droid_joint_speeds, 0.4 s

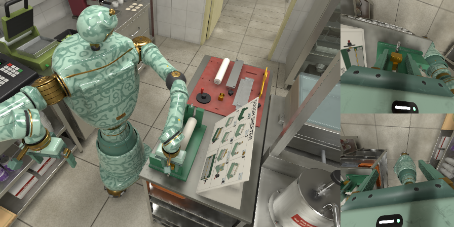R joints 120 77 -85 121 -127 143 -138, 359 -358 1140, 0 0 -100, -77 -64 0, 110. L joints 98 -4 -92 49 124 -105 21, 578 -27 980, 2 -2 -100, -91 -42 -1, 48. Torso joints 319. Base. Camera 866 -313 1780, -48 46 -75, 68 73 1

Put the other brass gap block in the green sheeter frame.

[-0.01, 0.00, 0.00, 0.00, 0.00, -0.01, 0.01, 0.00, 0.15, 0.00, -0.04, 0.00, 0.18, -0.09, 0.04, 0.57, 0.003, 0.000, 0.000, 0.000]
